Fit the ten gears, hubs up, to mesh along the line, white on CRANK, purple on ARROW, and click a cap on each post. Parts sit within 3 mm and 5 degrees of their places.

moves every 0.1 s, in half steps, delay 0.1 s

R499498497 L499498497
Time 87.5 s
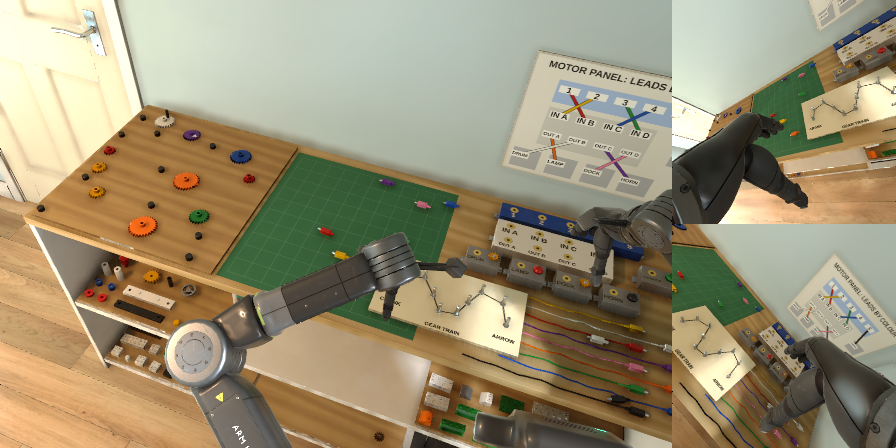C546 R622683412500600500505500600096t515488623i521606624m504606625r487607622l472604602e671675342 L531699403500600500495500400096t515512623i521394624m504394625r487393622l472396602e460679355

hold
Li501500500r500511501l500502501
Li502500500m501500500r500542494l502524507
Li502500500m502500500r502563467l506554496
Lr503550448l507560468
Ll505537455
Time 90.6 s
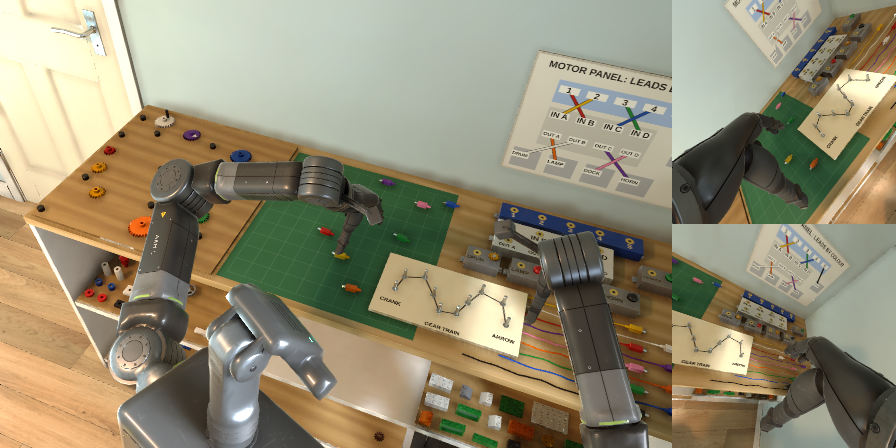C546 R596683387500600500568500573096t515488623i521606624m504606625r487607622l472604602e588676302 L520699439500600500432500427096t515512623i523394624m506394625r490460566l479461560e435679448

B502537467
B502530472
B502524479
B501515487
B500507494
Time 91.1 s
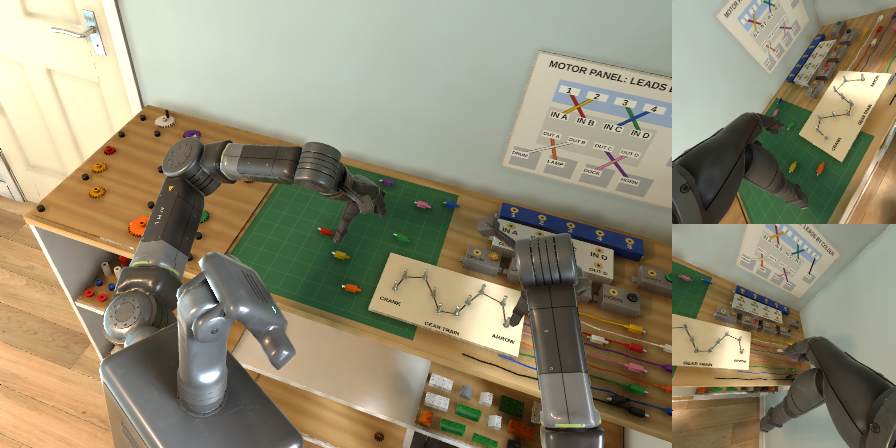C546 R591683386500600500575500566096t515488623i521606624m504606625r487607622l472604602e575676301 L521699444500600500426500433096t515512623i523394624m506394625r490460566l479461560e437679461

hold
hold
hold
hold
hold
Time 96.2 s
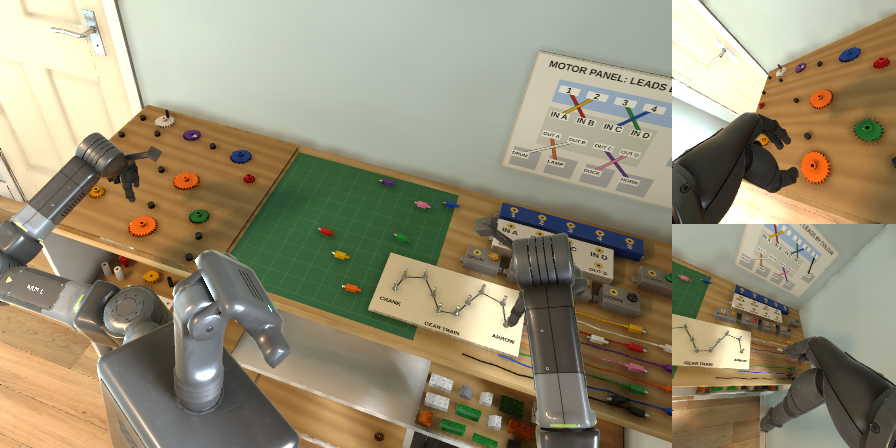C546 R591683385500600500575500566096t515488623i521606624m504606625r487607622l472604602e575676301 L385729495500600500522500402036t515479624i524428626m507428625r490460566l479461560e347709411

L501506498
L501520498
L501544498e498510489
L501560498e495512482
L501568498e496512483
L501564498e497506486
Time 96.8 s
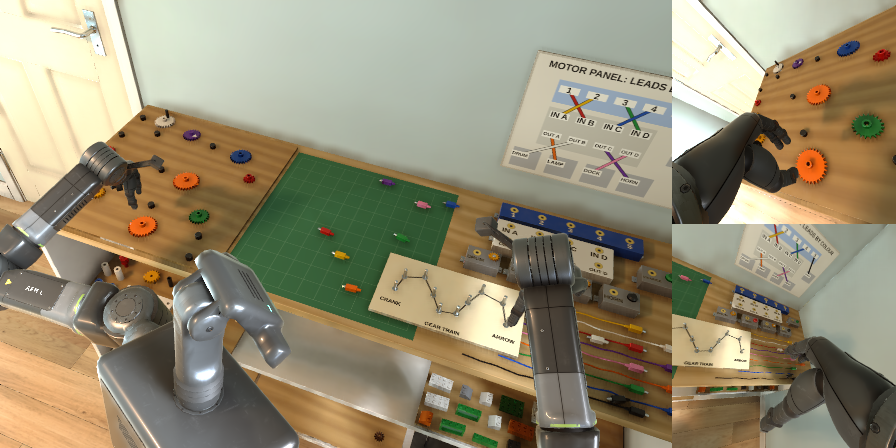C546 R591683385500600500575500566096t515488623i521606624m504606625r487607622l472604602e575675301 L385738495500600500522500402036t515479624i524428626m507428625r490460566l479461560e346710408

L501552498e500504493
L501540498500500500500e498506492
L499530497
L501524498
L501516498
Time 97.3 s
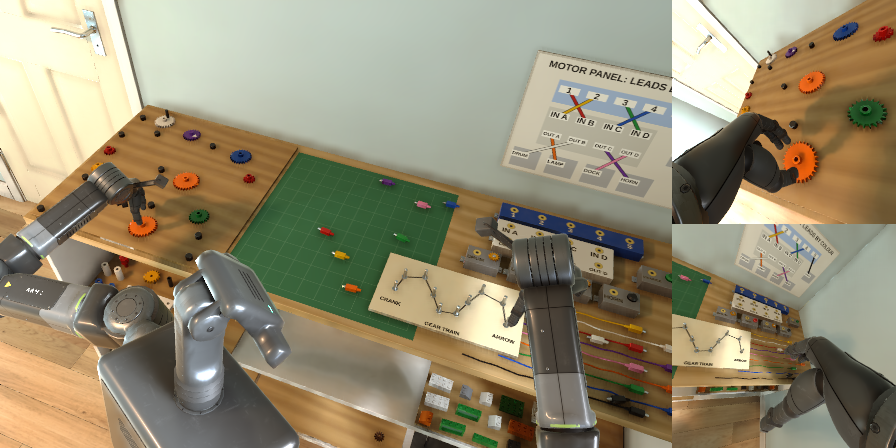C546 R591683385500600500575500566096t515488623i521606624m504606625r487607622l472604602e575676301 L385750495500600500522500402036t515479624i524428626m507428625r490460566l479461560e345712407

L501512498
hold
hold
hold
L501508498t500497500i500504500m500503500
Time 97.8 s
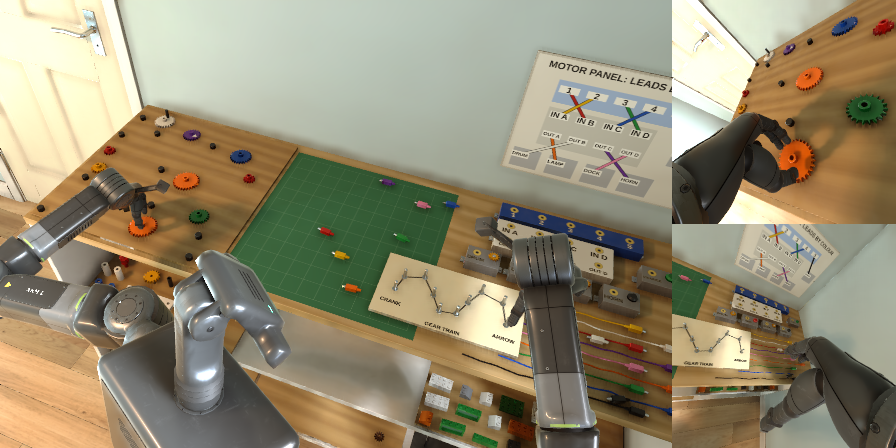C546 R591683385500600500575500566096t515488623i521606624m504606625r487607622l472604602e575676301 L385752495500600500522500402036t515479624i524428626m507428625r490460566l479461560e345712406

L504520498t500492500i500509500m500508500
L501522498t500488500i500513500m500512500
L501516498t500488500i500512500m500512500
Lt500493500i500507500m500506500
L501502498t500496500m499504500
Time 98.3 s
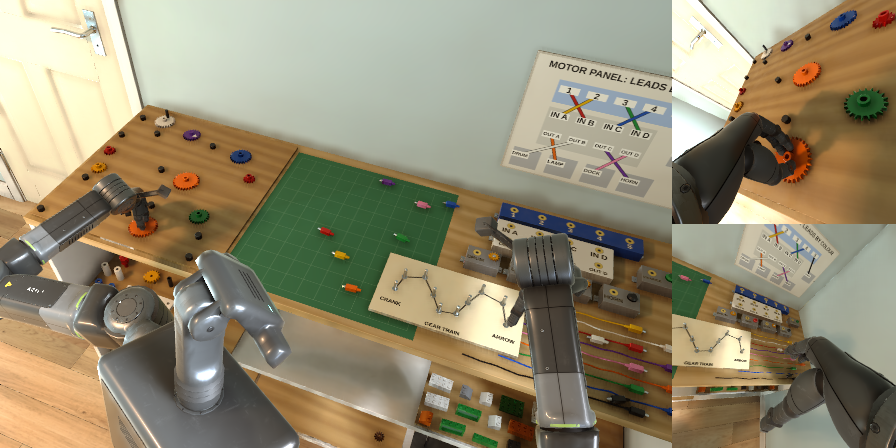C546 R591683385500600500575500566096t515488623i521606624m504606625r487607622l472604602e575676301 L386756495500600500522500402010t515467625i524442626m507441626r490460566l479461560e345712406

Lt500498499i499502499m499502499
Lt500493497i499504498m499504497r500500498l500500498
Lt500492497i499504498m500504497r500500497l501500497
Lt500492497i499504498m500505498r500500497
Lt500492498i499504499r500500497l501499497
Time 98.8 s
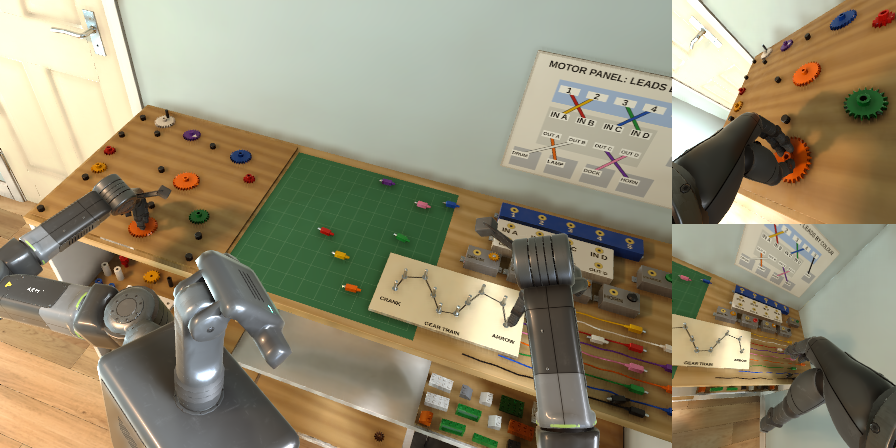C546 R591683385500600500575500566096t515488623i521606624m504606625r487607622l472604602e575676301 L386757495500600500522500402008t515465624i524444625m506441625r490460563l479461557e345712406

Lr500500497
Lr500500497l500500498
L501492498r500500497l500500498
L501480498
L509456501500502500500t500493498i500503499r500499498l500499498e502498508
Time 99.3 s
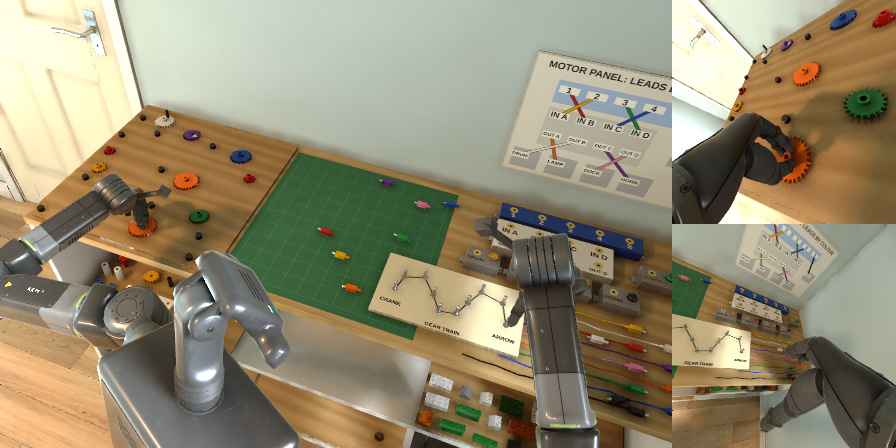C546 R591683385500600500575500566096t515488623i521606624m504606625r487607622l472604602e575676301 L385756495500600500522500402008t515466624i523444625m506442625r490460559l479460554e345711406

L521430504500508500500t500495499i500502500m500503499e506496520
L549420509500514500500r499498499e514492542
L576432515500518500500e523484562
L602452522500520500500e530482576
L614476525500522500500e537480580
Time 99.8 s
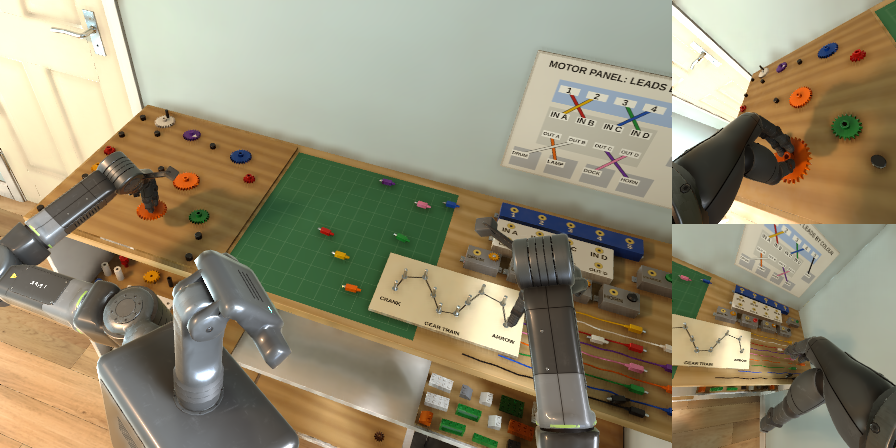C546 R591683385500600500575500566096t515488623i521606624m504606625r487607622l472604602e575675301 L399741498500600500511500401008t515466624i524444626m506442625r490458558l478459552e349709417

L620492524500524500500e545482583
L622498520500524500500e549484580
L621496518500526500500
L622496516503528499500
L622498513501528498500
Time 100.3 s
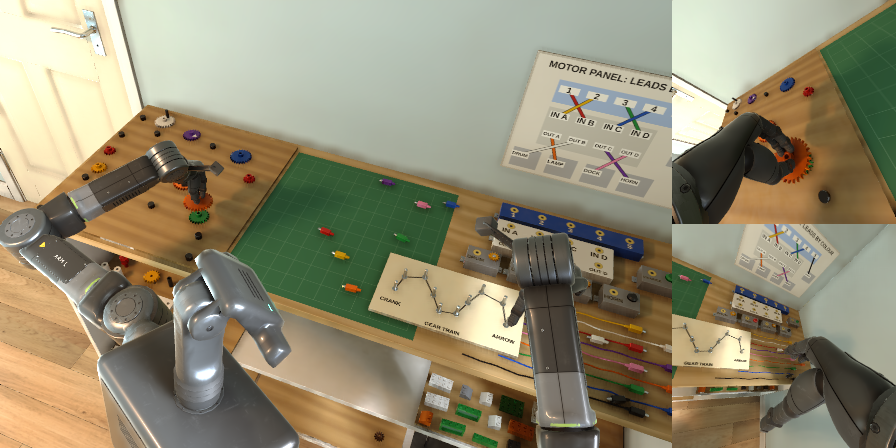C546 R591683385500600500575500566096t515488623i521606624m504606625r487607622l472604602e575675301 L428740504500600500489500401008t515466624i524444626m506442625r490458558l478459552e361704436

L623498511501530498500t499494498i499503499l500500501
L623496507500530500500
L624496502500532500500m500504498
L621496496500530500500t500494498l501500500
L620496490501530498500
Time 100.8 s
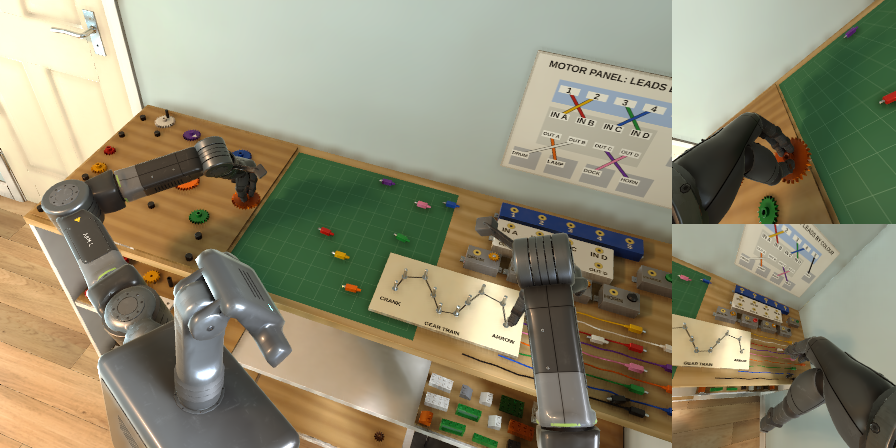C546 R591683386500600500575500566096t515488623i521606624m504606625r487607622l472604602e575675301 L458740507500600499465499406008t515466624i524444626m506442625r490458558l478459553e378700451

L621496484501532498500t501493498l500500499
L619496480501532498500
L620496474503532499500r500499499e582484535
L618496470503532499500t500492498
L617494465501530498500l501499499
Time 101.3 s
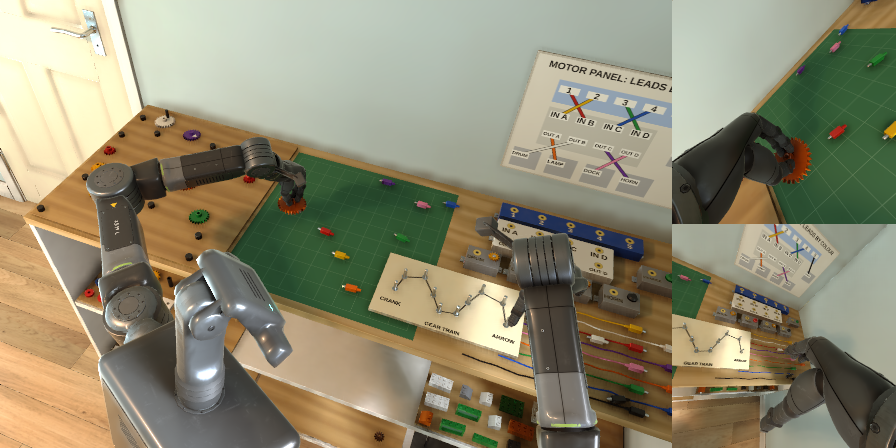C546 R591684385500600500575500566096t515488623i521606624m504606625r487607622l472604602e575676301 L488740502499600500441500419008t515466624i524444626m506442625r490457557l478459552e397697461

L614494458499530497500i499504498m500505498r500500499
L611496452500530500500
L610498449500530500500
L611498445501528498500t500493498i500502499m500504499e590492507
L608496441501526498500t500494499m500503499e589490502
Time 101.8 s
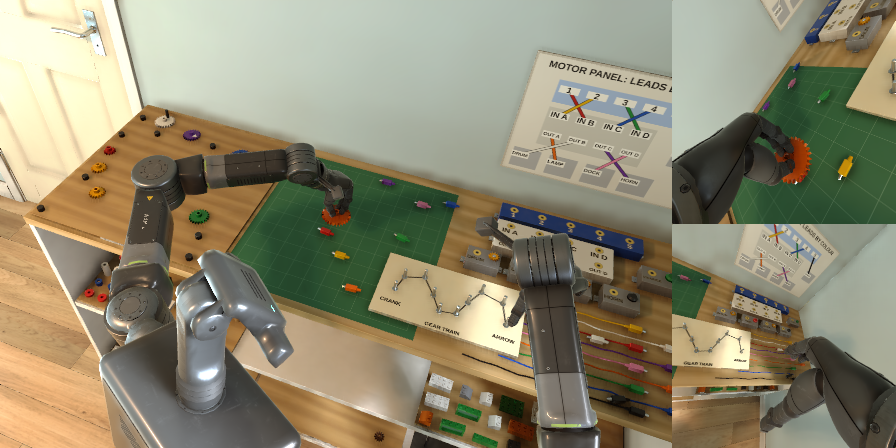C546 R591683385500600500575500566096t515488623i521606624m504606625r487607622l472604602e575676301 L516740491500600499422499437008t515466624i524444625m506442625r490457556l478458551e419695465

L603496438501526498500r500500501l500501501e589492497
L601496434500524500500t500494498m500504498
L600498431500524500500
L599498430501522498500
L599498430501520498500e590498477
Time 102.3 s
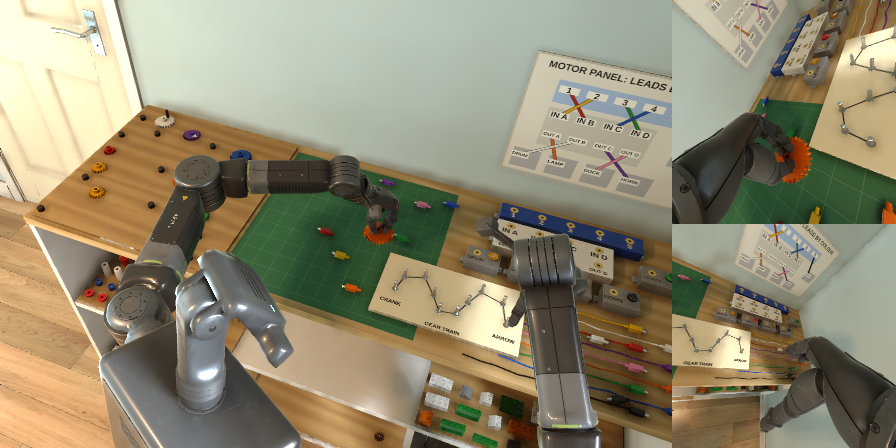C546 R591683385500600500575500566096t515488623i521606624m504606625r487607622l472604602e575675301 L542740476500600500411499454008t515466624i524444625m507442625r490458557l478459552e441695463

L595496428501516498500e594496472
L587500434500512500500e587498467
L572506442
L556510457t500493498
L538516470
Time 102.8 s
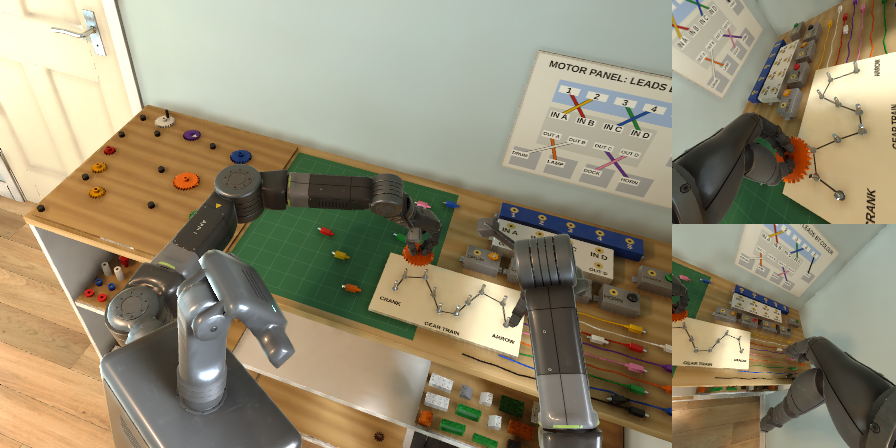C546 R591683385500600500575500566096t515488623i521606624m504606625r487607622l472604602e575675301 L562741461499600500407499462008t515466624i524444625m507442625r490458557l478459552e461694456

L522518481m499505498
L509520489t501493498
L502516497r500500499
L498512499
L498506499t500492498l500499499
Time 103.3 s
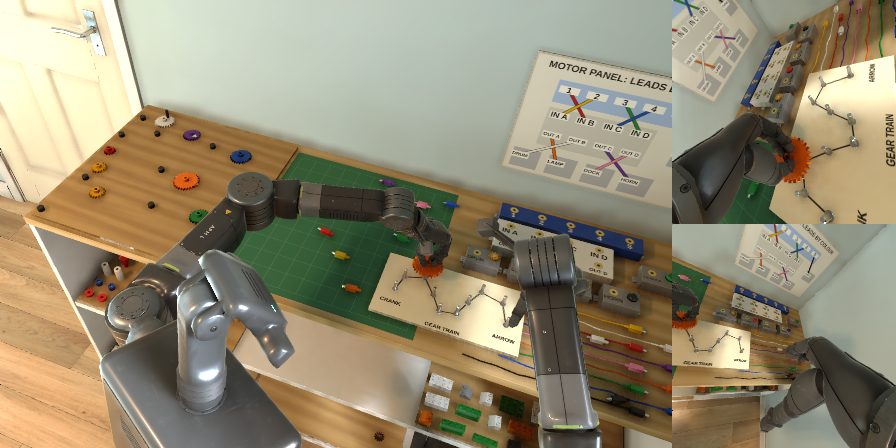C546 R591683385500600500575500566096t515488623i521606624m504606625r487607622l472604602e575675301 L566746459500600500407500462008t515466624i524444625m506442625r490458557l478459552e464697454

hold
Li499503499r500499499
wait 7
L494498501
hold
L494498501
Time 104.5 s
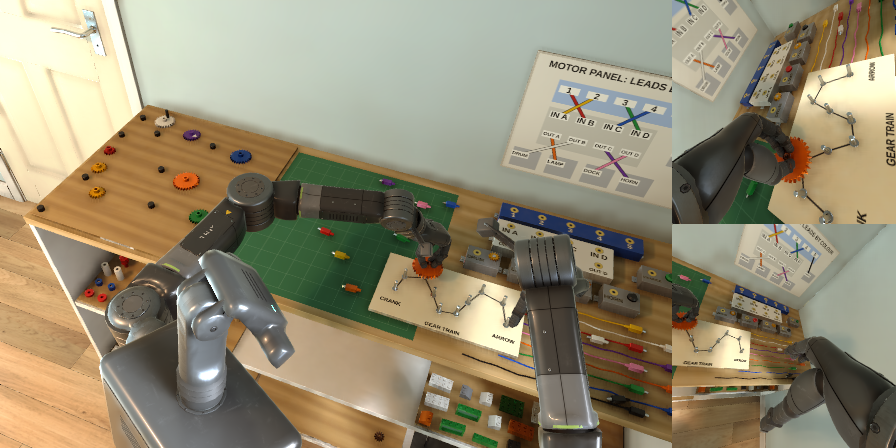C546 R591683385500600500575500566096t515488623i521606624m504606625r487607622l472604602e575675301 L565746459500600500407500462007t515466624i524444625m506442625r490457556l478458551e464697455

hold
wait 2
L498502499
L499506497
L499510497t499492498
L498510499
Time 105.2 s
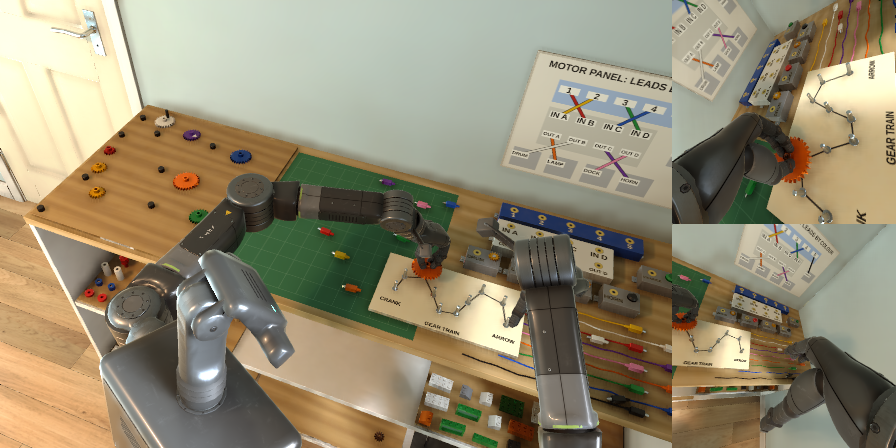C546 R591683385500600500575500566096t515488623i521606624m504606625r487607622l472604602e575675301 L565748458500600500407500462007t515466624i524444625m506442625r490457556l478458551e464698455

L497514501
L497518501
L497520501
L498518499
L498514499
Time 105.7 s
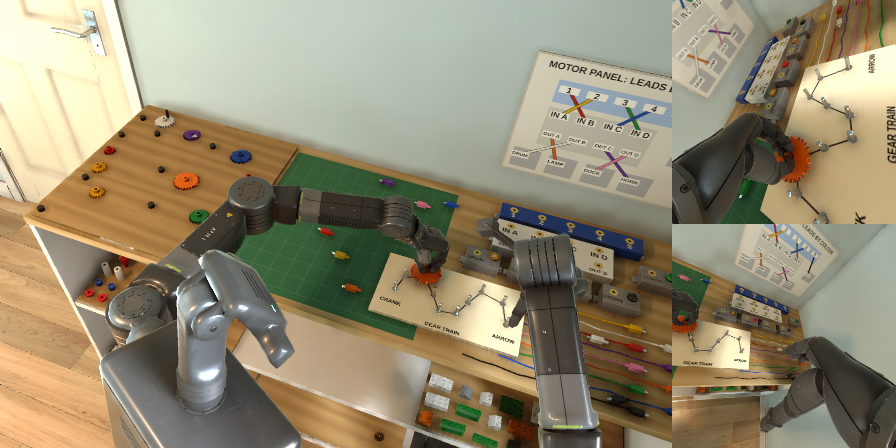C546 R591683385500600500575500566096t515488623i521606624m504606625r487607622l472604602e575675301 L566752459500600500407500462007t515466624i524444625m506442625r490457556l478458551e464700455

L497510501
L497504501
hold
hold
L497502501t499494498i499502500m500504498e501496498
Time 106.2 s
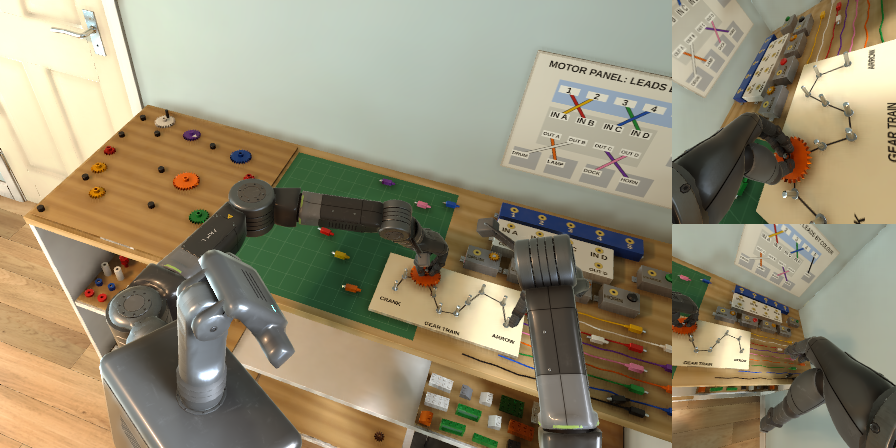C546 R591683385500600500575500566096t515488623i521606624m504606625r487607622l472604602e575675301 L566754459500600500407500462007t515466624i524444625m506442625r490457556l478458551e464701455

L497506501t500498500i500501500m500501500
Lt500501500i500500499m500499500
Lt500501500i500499500m500499500
L498492499t500502500i500498500m500498500
L498480499t500502500i500497500m500497500
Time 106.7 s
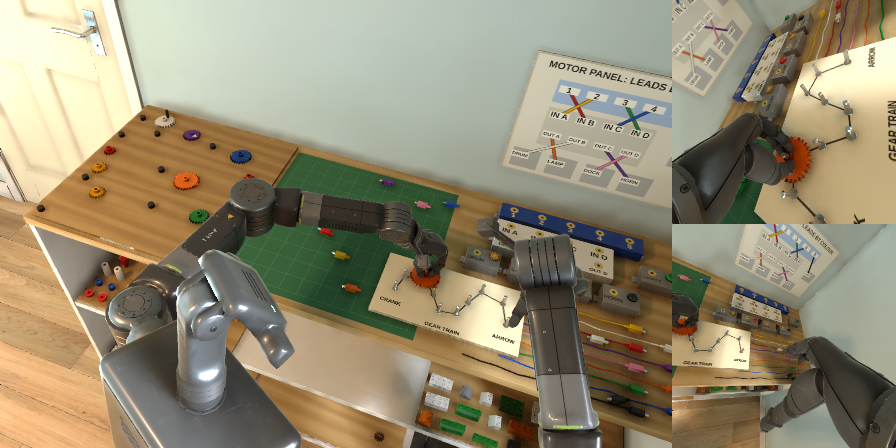C546 R591684385500600500575500566096t515488623i521606624m504606625r487607622l472604602e575675301 L565755459499600500407500462011t515468625i524442625m506440626r490457556l478458551e464701455

L498460499t500505500i500493500m500494500r500501501l500501501
L493444500t500510500i500488500m500490500r500500503l500500503
L468434510500494500500t500509500i500488500m500490500r500501504l500501504
L438432523500488500500r500501503l502503504
L411450536501484498500r500503504l501502504e419468534
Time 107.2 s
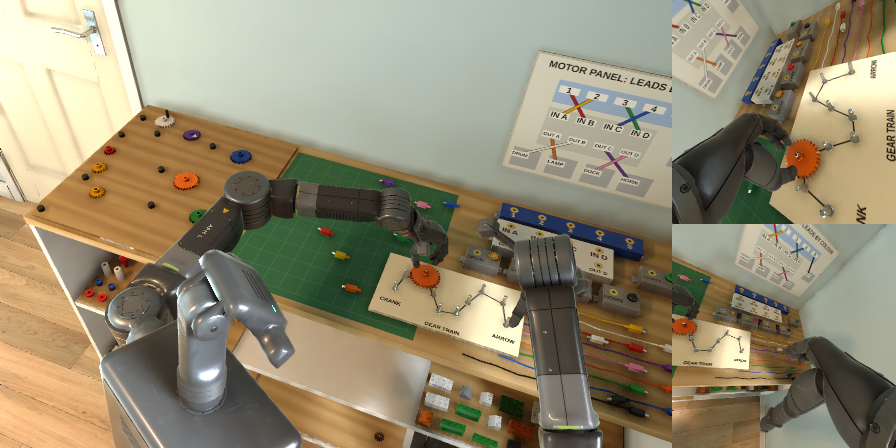C546 R591684385500600500575500566096t515488623i521606624m504606625r487607622l472604602e575675301 L560743461500600500409500459034t515478625i524428625m506428626r490458560l478460555e459695457

L394474544500482500500r500502504l501501504
L385494548500480500500r500502503
L385498548499480502500r500500502
L386498546499478502500r500500502l500500501
L385498543499476502500e400500512
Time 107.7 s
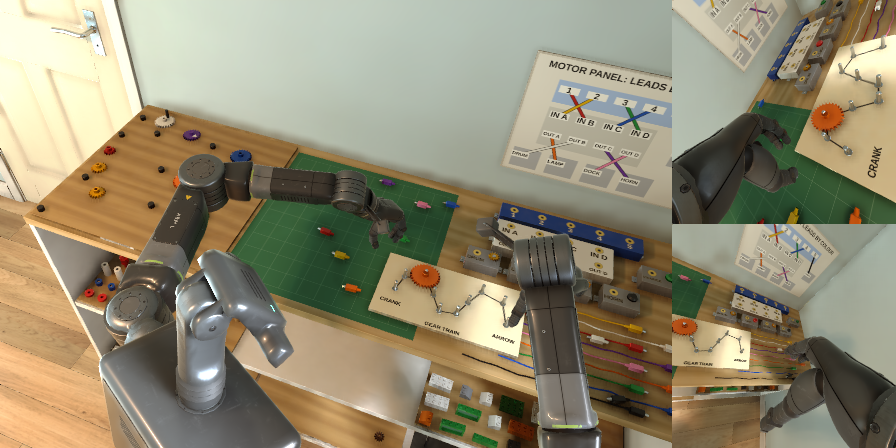C546 R591683385500600500575500566096t515488623i521606624m504606625r487607622l472604602e575675301 L534740472500600500417500444036t515479625i524427625m506427626r490460565l479461559e434693464

L385498543500476500500e397498506
L385498543500476500500
L385498543499474502500
L386498542499472502500
L386498542500472500500
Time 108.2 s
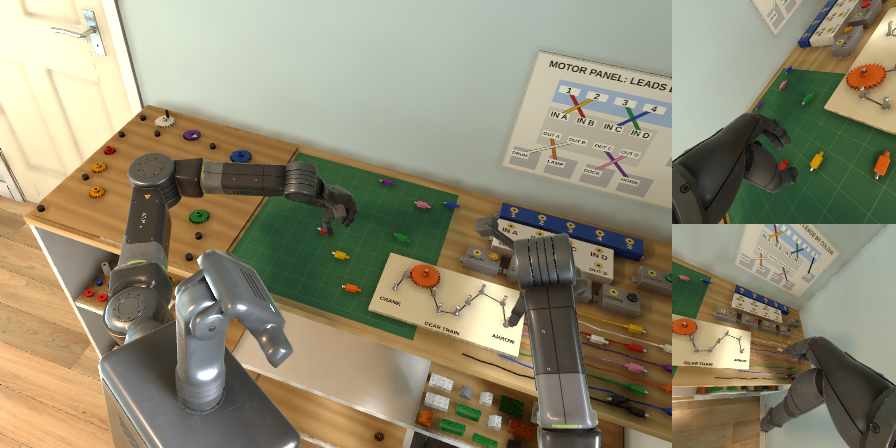C546 R591683385500600500575500566096t515488623i521606624m504606625r487607622l472604602e575675301 L505740482500600500431500427036t515479625i524427625m506427626r490460566l478461560e409694464

L387498540500472500500
L384498541499472502500
L386498539499472502500
L386498539502470501500
L384498538502470501500
